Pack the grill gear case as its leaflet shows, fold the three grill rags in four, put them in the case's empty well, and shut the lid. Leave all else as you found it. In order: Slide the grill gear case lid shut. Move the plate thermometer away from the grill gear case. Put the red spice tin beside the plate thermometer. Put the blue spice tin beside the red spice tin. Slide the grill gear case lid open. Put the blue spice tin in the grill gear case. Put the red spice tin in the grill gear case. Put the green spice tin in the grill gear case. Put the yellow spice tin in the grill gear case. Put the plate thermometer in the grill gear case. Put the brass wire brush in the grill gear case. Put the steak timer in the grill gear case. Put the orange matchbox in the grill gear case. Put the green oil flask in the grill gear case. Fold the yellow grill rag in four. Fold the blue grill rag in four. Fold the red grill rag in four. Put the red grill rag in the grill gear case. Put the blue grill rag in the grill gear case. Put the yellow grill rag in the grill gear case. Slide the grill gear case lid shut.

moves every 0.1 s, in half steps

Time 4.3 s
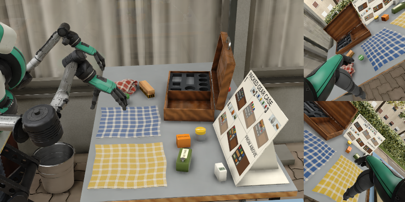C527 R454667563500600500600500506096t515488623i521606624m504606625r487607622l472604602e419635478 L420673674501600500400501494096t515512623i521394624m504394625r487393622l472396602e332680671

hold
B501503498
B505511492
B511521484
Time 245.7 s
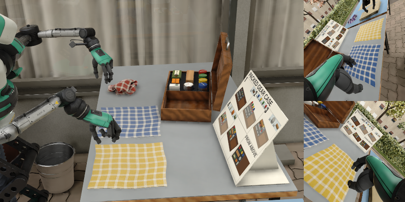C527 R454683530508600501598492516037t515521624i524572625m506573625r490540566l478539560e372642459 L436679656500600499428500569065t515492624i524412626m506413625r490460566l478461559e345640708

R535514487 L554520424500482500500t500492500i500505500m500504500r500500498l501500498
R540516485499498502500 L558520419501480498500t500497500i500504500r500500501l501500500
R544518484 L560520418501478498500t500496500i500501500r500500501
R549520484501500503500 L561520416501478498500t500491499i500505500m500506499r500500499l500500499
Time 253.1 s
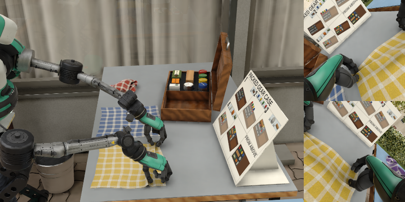C527 R497719518502600500599498513027t515525624i524568625m506567625r490540566l479539560e396656479 L496718577501600499400501506008t516463623i524441624m506441624r490458560l479460554e405659632

R498510499499500497500t501498500 Lt500503501i500499501r500501503l500501503
hold
R500512500500500500500 Lr500501502l500500502
L500510500
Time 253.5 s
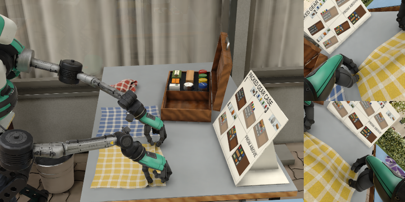C527 R496719518503600500599497513028t515525624i524568625m506567625r490540566l479539560e396656479 L496718577501600499400501506008t516464623i523441625m506441625r490459563l478461557e405660632

Rt501498501 Lr500500501
Rt501497501 Lr500500501
Rt501500500 Ll500500501
Rt501507499i499496499m500496499r500500499l500500499 Lt499504501i500498501m500498501r500500501
Rt501502500i500498500m500498500r500501500l500500501 Lt499505501i500497501m500497501r500500502l500500501
Rt501506499i500498499m500497499l500500499 Li500496501l501500501
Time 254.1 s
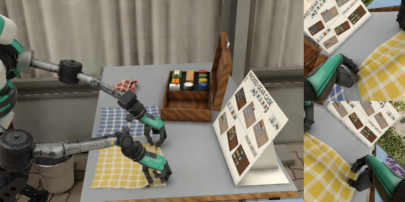C527 R496719518503600500599497513023t515528624i523565625m506565625r490540565l479539559e396656479 L496718577501600499400501506010t515465624i523441625m506440625r490460565l478461558e405660632

R501510498t502513497i499494499m500494498r500500498l500501498 Lt500505501m500496501
Rt501501500i500500501m500499500r500499500l501500500 L502508501i501497501m500498501
Rt501505499i500497500m500497500r500500499l500500499 Li501497501
R501508498t501511497i499494498m500494498r500500497l500500498 L500510500t500504501i501496501m501498501
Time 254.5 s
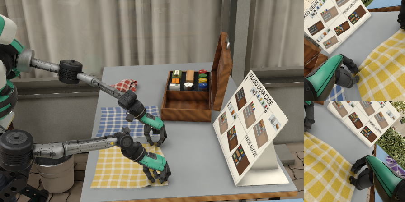C527 R496720518503600500599497513013t516534622i523562625m506562624r490540565l479539559e396656479 L496718577501600499400501506012t515467624i523440625m506439625r490460566l479461559e405660632

Rt501513496i499493497m499492497r500500497l501500497 L500510500t500504501
R501510498t501509498i499495499m500495499r500500497l501501497
Rt500500501i500499501m500499501r500500497l501501498 Lt500505502i501496501
Rt499496502i501500501m500501501l500500498 L500508500
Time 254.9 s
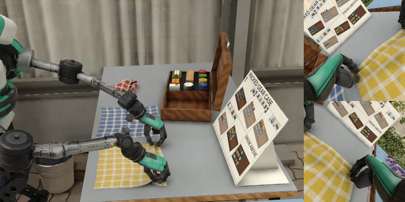C527 R496720518504600501599496513000t517542621i522558624m506556623r490540561l479540555e396656479 L496718577501600499400501506013t515467624i524439625m507439625r490460566l479461559e405660632

R501510498t499495502m500501501r500500497l500500498
R501512498t499495502i501501501 L500510500t500504501
Rm500501501r500501499 Lt500502500i500501500m500501500
Rt499494502i500502501m500502501r500500503l500500502 Lt500501500
Rt499493502i500503501m500503501r500499504l500499506 Lt500498499
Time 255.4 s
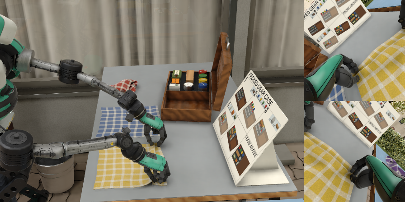C527 R497720518504600501599496513002t516540622i523557624m506557624r491541559l479540553e396656479 L496718577501600499400501506013t515466624i524438625m507439625r490460566l479461559e405660632

Rm500504501 Lt501492498i499504499m499503499r500500499l500500499
Rt499492503i501504502m500504502r500500502 Lt501487496i499506498m499506497r500500497l500500497
Rt499491503r499501504l500500502 Lt501486496i499507498m499507497
R498512499t499497501i500501500m500500501 Lt502484493i499508497m500508496r500500497
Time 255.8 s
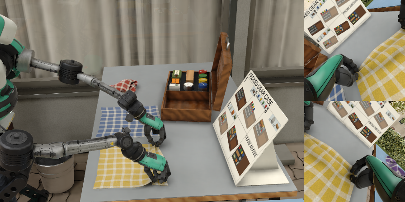C527 R497720518504600501599496513006t516538623i523559625m506560625r490540564l479539559e396656479 L496718577501600499400501506000t516457622i523443624m506444623r490460564l479461557e405660632

Rt500505499i500496499m500496499r500501500l500500499 L502508501t501487495m500506498r500500497l501499498
R499512497t501510497i499494498m500493498r500500497l501500497 L502510501t501488495i499506498l501499498
Rt501508498m500495498r500500497 Lt501490496i499505499m500504499r500500497l501499498
Rt501512496i499493498m500494498r500500497l501501497 Lt501487495i499507498m499505498r500500497l500500498
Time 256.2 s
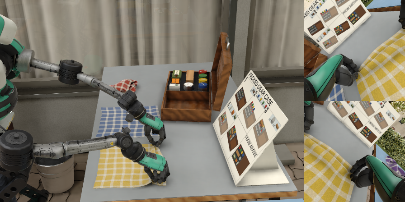C527 R497720518504600501599496513000t516542622i523557625m506555624r490540563l479539557e396656479 L496718577501600499400501506000t516456622i523444624m506445623r490460561l479460555e405660632

Rt501509497r500500497 Lt501488495l500500498
R501512498t501515493i498490496m499493496l501501498 Lt502483493i498509497m499507497r500499497l500500498
Rm499494497r500500497l500500498 Ll500499498
Rt504526486i497484493m499490494l500500498 Lt504473485i497515494m500512494
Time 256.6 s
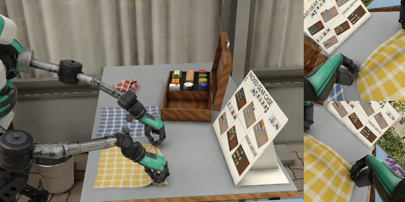C527 R497720518504600501599496513000t515544621i523556624m505551622r490540560l479540555e396656479 L496718577501600499400501506000t516456622i523444624m505446623r490459557l479459552e405660632

R499512497t505530483i497481492m500489494r500501497l500500498 L501510503t504469482i497517493m500514493r500499499
Rm500489494l500501498 Lt505469481i497518492m499514492
Rl500501498 Lt504469481r500499499
R500508500t503509494i496494497m501497499r500501499 Lt504470482i495518492m501508496r499499499
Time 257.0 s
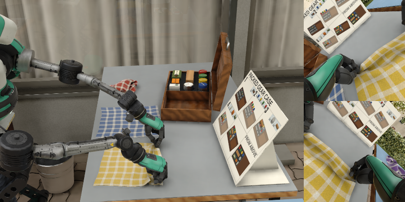C527 R496721517503600501599497513000t517566610i523543620m505541616r490541557l478541552e395657479 L496719577501600499400501506000t518440615i526452622m505458617r490458556l478459551e405660632

Rt503505497i497495498m500498500l500501499 L501504503t502485491i494509496
R500500500t499477514i501507506m501510509r500499509l501498508 L500498500t502489493
Ri502508506 Li496508497r500499500
Rt498479512i501505504m501508507 Lt504490493i497512495
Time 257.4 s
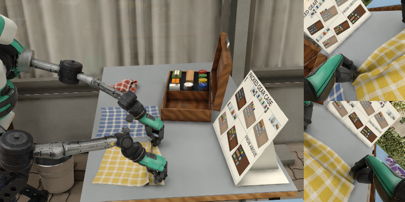C527 R497720518504600501599496513000t517563615i524548624m505541620r490540564l479539557e396656479 L496718577501600500400501506000t515435613i522452622m505462615r490458556l478459551e405660632

Rt498483509i499499500m501505505l500500502 Li497512494
Ri499498500 L501502498t503490493i495510495m500501500
L501502498m500502500
Rt498485508
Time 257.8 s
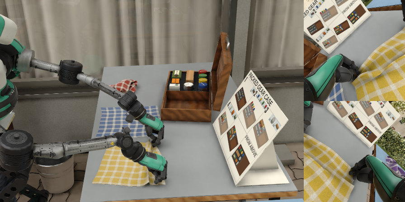C527 R497720518504600501599496513000t517562617i525549625m505542622r490540566l479539559e395656479 L496719577501600500400501506000t517434613i524455621m505460617r490457556l478459551e405660632

Rt499487506i498498499m501503501 Li495507497
Rt501500499i495490496m500495497r500500498l500500498 Lt503490493i495507496m500503498
Rt502516490i492481491m498488492r500500497l500500497 Li496509495
Rt504520486i492478489m498486490l501500497 Lt505490494i499512494m500501499
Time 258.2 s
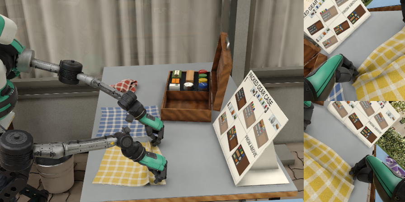C527 R497720518504600501599496513000t515563616i524549625m505540621r490540564l479539558e396656479 L496719577501600500400501506000t513434612i520454622m505462616r490457556l478459551e405660632

Rt505519488m499489492r500500497l501501497
Rr500500497
Rl500500498
Rr500500497l500500498
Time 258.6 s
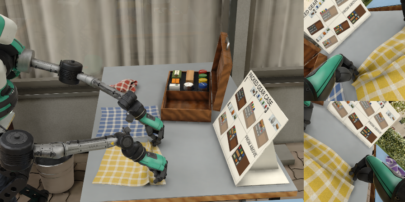C527 R497720518504600501599496513000t515565616i524548625m505538620r491540560l479540554e396656479 L496719577501600500400501506000t513433613i521454622m505461616r490457556l478459551e405660632

Rl500500498
Rr500501497l500501498
Rl500501498
Rr499501498
Rr499501498l500501499
Rl500501499
Rr500501499
Rr500502499 Lt506491493
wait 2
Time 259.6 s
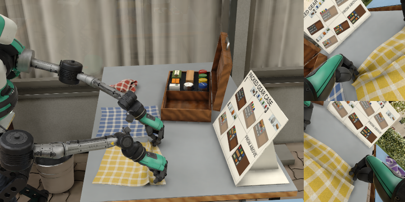C527 R497720518504600501599496513000t515565616i524548625m505538620r490543556l478542551e396656479 L496719577501600500400501506000t513433612i521454622m505461616r490457556l478459551e405660632

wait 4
Rt504517488i492481490m499491494 Lt506492494m500501500
R499508497t503506496i495487494m500498498r500499502l500499501 Lt504501501i500506497m500497502r500501502l500500501
R499506497t501487505i498499499m501510503r500498506l501499503 Lt502517508i501497501m500489506r500501504l501502506
Rt500475508i500508501m501515505r500496507l501498508 Lt501528512i502490504m500483509r500502505l501502507
R499504497t500473508i501511501m501517505r500498507l500499505 Lt500529512i502489504m500483509r500501504
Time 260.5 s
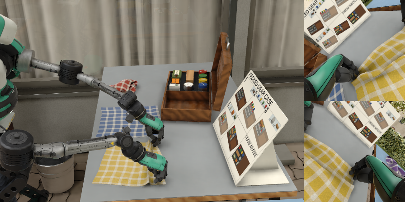C527 R497720518503600501599496513000t516564615i524550624m505540619r490540562l479540556e396656479 L496718577501600499400501506000t515435613i522452623m505461617r490459561l479461557e405660632

R499504497 Li502488504l500500504
Ri501510501r500501503l500500502 Li502487504r500500502l500500502
Ri501512503r500500502 Li502486504r500500502
R500502500i501514503 Li502484505r500500502
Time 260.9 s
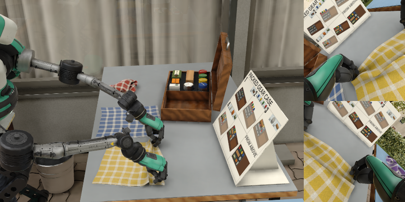C527 R496720518503600500599497513000t516563614i523549622m505540617r490540566l478540559e395656479 L496718577501600499400501506000t515435613i523451623m505460618r490459563l479461559e405660632

Ri501511504 L501502503i502483505r500500502
Ri501512504l500499501 Li501482505
R502504501i501513504 Li501482504
Ri501515504 Li501482504r500501501
Ri500516505 L500504500i501481504
R501502498i500518505 Li501480504
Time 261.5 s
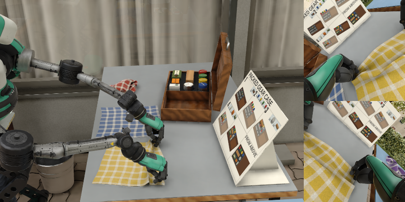C527 R496720518503600500599497513000t516563614i523550623m505540617r490540566l478539560e396656479 L496718577501600499400501506000t515435613i523448624m505460618r490460566l479461559e405660632

Ri500519505 L502504501
Ri500520505 Li501479504
Ri500520505 Li501478504
Ri500521505
Ri500522505 L502502501i501477503
Ri500522504
Ri500523504 L502504501i502477503
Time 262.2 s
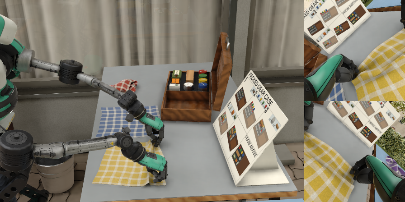C527 R497720518503600501599497513000t516564614i523553625m505540617r490540566l478539560e395656479 L496718577501600499400501506000t515435613i523446624m505460618r490460566l479461559e405660632

R500504500 Li502476504
Ri500524504
Rt499472511i499526504m501518509 Lt500530512i501473504m500482508
Ri499527504m501519509 Li501472504m500481508
Ri499528503m501519508
R500502500i499529503 Li501471503
Ri499529503
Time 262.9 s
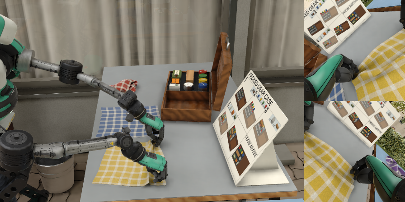C527 R496720518503600500599497513000t516564613i523555624m505540616r490540566l478539560e395656479 L496718577501600499400501506000t515434612i523445624m505460617r490460566l479461559e405660632

Ri500530503 L499502502i501471503
R503502499i500530503
Ri500531503 L501506503t498510502i500495501m501496501
R502504501 Lt499499500i499501499m501501500
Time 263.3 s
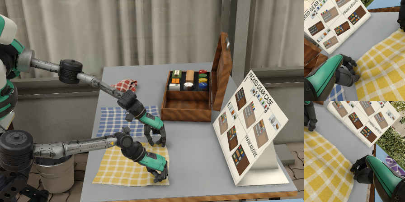C527 R497719518503600500599497513000t518554619i524573627m505547620r490540566l478539560e395656479 L496717577501600499400501506019t515464624i524418628m505442625r490460566l479461559e405660633

R500506500i500512500 L502504501t500493499i499512498m501503499r500500499l500500499
Rt499491501i500501500m501505501 Lt501491498i499515497m500504499r500500497l500500497
Rt500501500i500516497m500499500l501500499 L500502500l501500497
Rt500505499i500509498m500497499r500500497l501501497 Lt500498499m500501499r500500497
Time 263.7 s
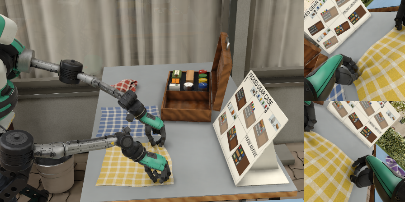C527 R497719518503600500599497513019t516539623i523586627m506559625r490540566l478539560e396656479 L496718577501600499400501506003t516456623i523432625m506445624r490460563l479461557e405660632

R498502499i500507499m500496499 Lt499511502i501509500m501494501r500500502l500500502
Ri500498500r500500497 Lt499513502m501492501r500500502l500500502
Rr500500497l500500498
Rr500500497l500500498 L499502502i500504500m500494501r500500502l500500501
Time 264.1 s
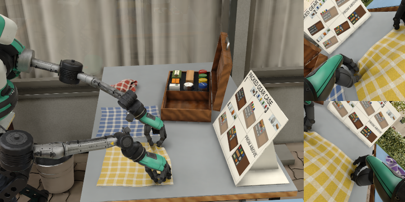C527 R496720518503600500599497513015t516544623i523592626m506556624r490540563l479540557e395656479 L496718577501600500400501506013t515467624i524439625m507440624r490460565l479461559e405659632

Rl500500498 Li499502500m500495501l500500501
R500502500r500501497l500501498 Lm500495501
Rl500501498 Lt501502500i499500500
hold
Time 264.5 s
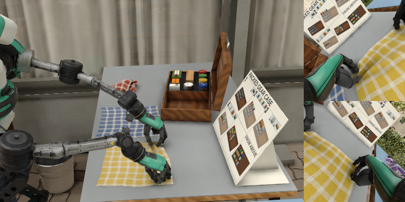C527 R496720518503600500599497513015t516544622i523592626m506556624r490541559l478541553e395656479 L496718577501600500400501506016t515469624i523440626m506435625r490460566l479461560e405660633

Rr500501499l500501498 Lt500501500i500499500
Rr500501499 Li500498500
R502504501 Lm500500501
Rr499501499 Lt500502500i500495500m499498501
R500502500 Li500494500
hold
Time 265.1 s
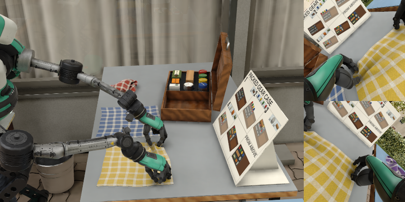C527 R496720518503600500599497513014t516545622i523592626m506556624r490542557l478541552e395656479 L496718577501600500400501506020t515471624i523436625m506435626r490460566l479461560e405660633

Li500496500m500499500
Ri501499500 Lt500503500i500496500m501496500
Rt500495501i501493501m500503501r500500502l501500501 Lt500502500i500496500
Rt499486502i501483500m500510501r500499504l501498505 Lt500504500i500495500m501494500
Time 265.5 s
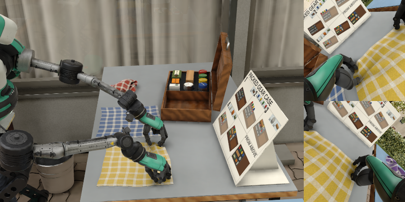C527 R496720518503600500599497513014t516545622i524591626m506556624r490542558l478541552e395656479 L496718577501600500400501506025t515472624i523432625m506433625r490460566l479461560e405660633

Rt499481502i500479499m500513501r500499507l500499504 Lt500504500
R500504500t499481502i500481499m500512501r500499506l500498506 Lt500505500m500496500
Rt500483501i499487498m500506500r500499505
Rt500486501i500496500r500500502 Lt500499500i500498500m500499500
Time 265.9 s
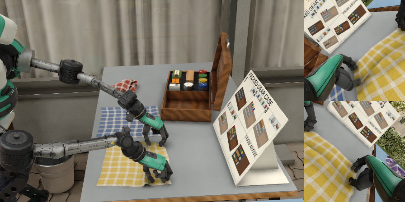C527 R497719518503600500599497513025t515529624i524568625m506569625r490540565l478539558e396656479 L496718577501600500400501506033t515476624i524429625m506429625r490460566l479461560e405660633

R498504499t500488501i500501500r500500501 L501502498t500493499i500501500m500503500r500499498l500500499
Rt500488501i500505501m500502501 Lt500492499i500502500r500500498l500500498
Ri500504500 Lt500496500
R501504498t500491500i500505500m500503500 Lt500505500i500499500m500498500r500500501l501500500
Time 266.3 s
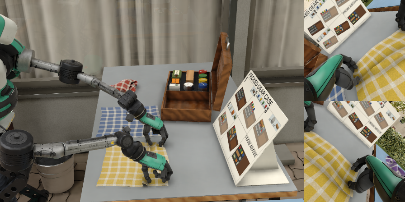C527 R497719518503600500599497513037t515519624i524570626m506571626r490540566l478539559e396656479 L496718577501600500400501506024t515470623i524430625m506431625r490460564l478461558e405660633

Ri500503500 Lt500510501i500497500m500496500l501500502
Rt500495500m500502500 Lm500495501
R498502499t500498500 Lt500506501i500496501l500500501
Rt500497500i500502500m500503500 Lt500506501i500495501m500495501
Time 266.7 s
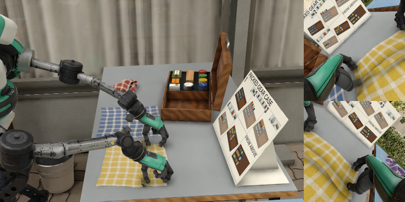C527 R497719518503600500599497513044t515515624i524573625m506573625r490540566l478539559e396656479 L496718577501600500400501506035t515478624i524428625m506428625r490460566l479461560e405660632

Rt500498501 Lt500507500i500495500m500494500
R500504500 Li500495500
Rt500500501 Lt499506500m500496500
R500504500
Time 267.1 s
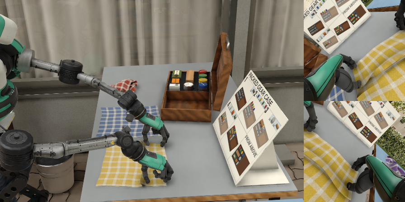C527 R496719518503600500599497513045t515515625i524575625m506576625r490540566l478539559e395656479 L496718577501600500400501506045t515482624i523423625m506423625r490460566l479461560e405660632

Rt500501500
R501502498t500502500 Lt500497500i500501500m500501500
Lt500492499i500503500m500503500r500500497l500500497
Rt500503500
Lt500493499i500504499m500503499r500500497l501500497
Rt500503500 Lt500497500i500503500m500502500r500500497l501499498
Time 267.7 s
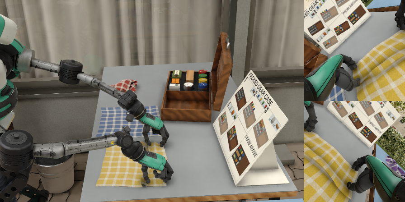C527 R496719517503600500599497513044t515516625i524575625m506576625r490540566l478539559e395656479 L496718577501600500400501506034t515475623i523427625m506426624r490460563l479461557e405660632

Rt500503500 Lt500500501r500500497l500499498
Rt499503499 Lr500499498
Rt500505499i500496500m500497500 Lt500499500i500502500m500502500
Rt500509500i500491500m500491500 Lt500496499i500504499m500504499l500500499
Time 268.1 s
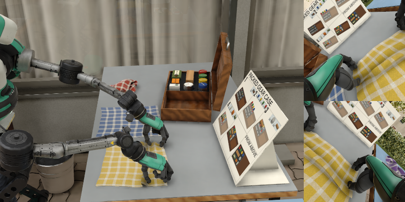C527 R496719517503600500599497513039t515520624i524573626m506574625r490540566l478539559e395656479 L496718577501600500400501506032t515474624i524428625m506427625r490459560l478460555e405660633

Rt500511500i500489500m500488500 Lt500495499r499499498
Rt500502500i500499500m500499500 Li500503500l500499498
Rt500507499i499496499m500498499r500500498l501501498 Li500502500m500502500r500499498
Rt500507498i499496499m500498499r500500497
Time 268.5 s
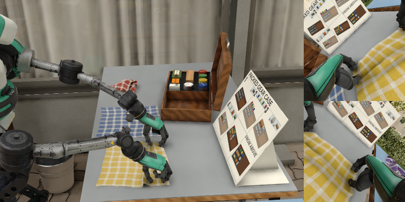C527 R496719517503600500599497513025t515527624i523566625m506568625r490540565l479539558e395656479 L496718577501600500400501506024t515470623i524431625m506431624r490458558l478459553e405660632

Rt500501500i500497500m500497500r500500501l500500501 Lt500498500i500502500m500502500r500499499
Rt500499501i501501501m500499501r500500502 Li500502500
Rt500501500i501500500m499500500r500500501l500500501 L500502500t500498500
R499502502t501505499i500497499m500498499r500500497l501500497 Lt500498500i500502500m500501500
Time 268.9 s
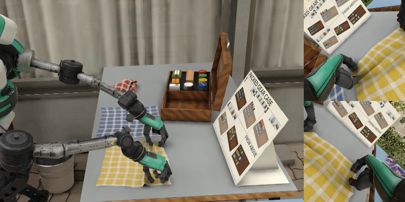C527 R497719517503600500599497513020t515530624i524564625m506565625r490540566l478539559e395656479 L496718577501600500400501506021t516468623i524433625m506432624r490457558l478459553e405660632

Rt501506499i499496499m500497499l501500497 Li500502500m500502500
Rr500500497l501500497 Lt500498500
Rt499496501i500502501m500502501r500500502l500500503 Li500502500m500502500
Rt499500500i500499500m500499500r500500502l500500502 Lt500498499i500502500
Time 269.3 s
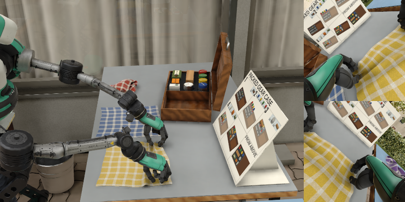C527 R496719518503600500599497513014t516534623i523562625m506564625r490540564l479539558e395656479 L496718577501600499400501506017t516466623i524435625m506435624r490457558l478459553e405660632

R500502500t500502500m500498500r500501499l500501499 Li500502500m500501500
Ri500497499r500500497l501500497 Lt500498500i500502500m500501500
Rr500500497l501500497
Ri500499500r500500497l500500498 Lm500501500
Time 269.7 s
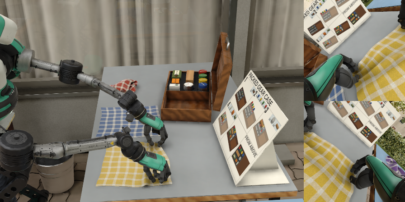C527 R496719518503600500599497513009t516536623i523559624m506561624r490540561l479540555e395656479 L496718577501600499400501506013t516464623i524437625m506436624r490457558l478459553e405660632

Rt500499500 Lt500499500i500502500m500502500
Rt500498501i500500501r500501499 Lt500499500
Rl500500501 Lt500498500
Rt500497501i500501500m500501500r500500502 Li500502500m500501500
R501504498m500500501l501500502 Lt500499500i500501500
Rr500500502 Lt500501500r500501501
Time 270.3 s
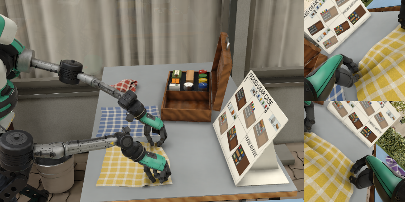C527 R497719518503600500599497513011t516536623i523560625m506562625r490541562l479540556e395656479 L496718577501600499400501506009t516462623i524439625m506438624r490457558l478459553e405660632

R500504500r500500502l501500502 Lm500500501l501501501
R500500500 Lt499503501i500499501r500501503l501501502
R500496500 Lm500499501r500501503l501501503
R500492500t499498501r500500501 Lt499503501r500501503l500501503
R502490501t499497501i500501501m500501500l500500501 Lt500501500r500501503
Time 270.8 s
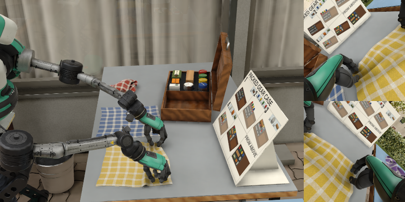C527 R496719518503600500599497513013t515533624i523560625m506561625r490541564l479540558e395656479 L496718577501600499400501506012t515465624i523439625m506438625r490459562l479460556e405660632

R506492502500502500500t499496501i500503501m500503500r500500502 Li500499500l500500502
R508496503t500492500i500508500m500507500l500500502
R508498503500502500500t500497500i500503500m500502500 Lr500500501
R507498505500504500500t500494500i500507500m500506500r500499501l500499501
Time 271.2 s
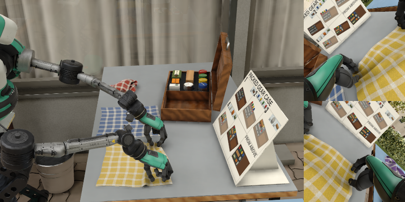C527 R498718518503600500599497512024t515527624i523566625m506566625r490541566l479540560e396656480 L496718577501600499400501506012t515465624i523439625m506437625r490460564l479460558e405660632

R507498505t500498500i500502500m500502500 Lr500500501
R508498503499502502500t500493500i500507500m500507500 Ll500501501
R508498501499502502500t500498500i500501500m500501500
R508500503499504502500t500494500i500506500m500506500
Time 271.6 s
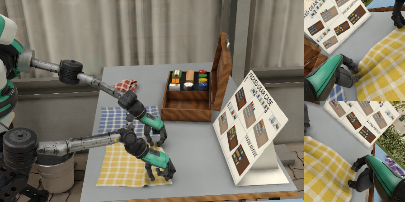C527 R499717518502600500600498510033t515523625i523571625m506571625r490540566l479539560e398656482 L496718577501600500400501506012t515465624i523439625m506437625r490460564l478461558e405660632

R507500505t500498500i500502500m500502500
R508504503500502500500t500493500i500507500m500507500
R506506500t500492500i500508500m500508500
R504510500
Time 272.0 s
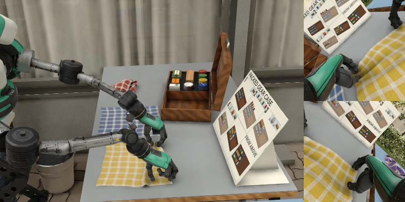C527 R501718519502600500600498508049t515515625i523579626m506579625r490540566l479539560e399656483 L496718577501600500400501506012t515465624i523439625m506437625r490460564l478461558e405660632

R504508501
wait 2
Rt501499500
hold
R500502500
hold
R500504500
Rt501499500
R500506500
hold
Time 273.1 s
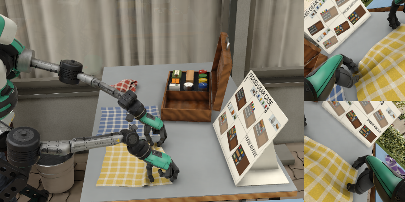C527 R501719519502600500600498508054t515512624i523581625m506581625r490540566l479539560e399657484 L496718577501600499400501506012t515465624i523439625m506437625r490460564l478461558e405660632

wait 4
Rt501503500i500497500m500496500
Rt500509500i500491500m500491500
Rt500512500i500488500m500488500
Rt500512500i500488500m500488500
